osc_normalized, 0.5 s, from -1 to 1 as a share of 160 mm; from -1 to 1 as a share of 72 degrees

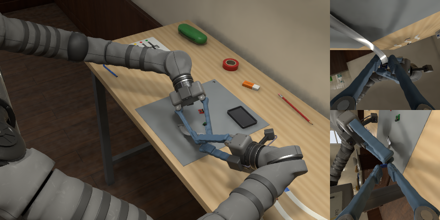R 543 -144 73, -29 86 -41, 35 -31 -89, 14. L 563 -115 62, -12 -90 -43, 83 -33 45, 17. Camera 110 -704 799, 36 66 -66, 89 -46 3

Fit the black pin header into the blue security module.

[0.000, 0.000, 0.000, 0.000, 0.000, 0.000, 0.54, 0.000, 0.000, 0.000, 0.000, 0.000, 0.000, 0.86]
